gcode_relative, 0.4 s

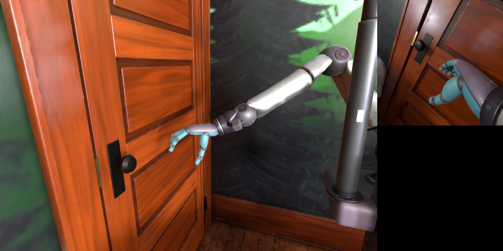R -153 646 875, -31 40 -86, -25 84 48, 81, tips 15 -1 124, 21 95 125, 4 95 125, -13 95 122, -27 97 106. Camera -738 365 1158, 88 39 -27, 40 -92 -3

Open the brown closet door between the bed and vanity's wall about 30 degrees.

G91 G1 X-45.0 Y4.1 Z31.6 A10.2 B-17.4 C22.3 S80.9
